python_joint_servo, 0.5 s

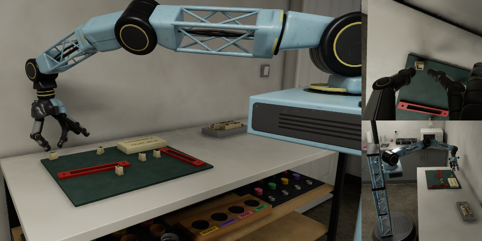R joints -30 81 -37 37 36 70 96, 942 286 68, 0 -7 -100, 4 -100 7, 27, tips 0 -26 176, 30 123 159, 0 24 178, -30 124 157. Torso joints 666. Base. Camera -106 765 395, 64 -74 -21, -75 -66 2
arm.servo_j([-0.521, 1.407, -0.654, 0.652, 0.625, 1.229, 1.673])
arm.gripper.move(0.027)
arm.move_thumb(0.000, -0.026, 0.176)
arm.move_index(0.030, 0.123, 0.159)
arm.move_middle(0.000, 0.024, 0.178)
arm.move_ring(-0.030, 0.124, 0.157)
torso.move(0.666)
base.move(0.000, 0.000, 0.000)

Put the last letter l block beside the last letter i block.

arm.servo_j([-0.514, 1.418, -0.651, 0.624, 0.628, 1.237, 1.690])
arm.move_index(0.030, 0.125, 0.156)
arm.move_middle(0.000, 0.024, 0.177)
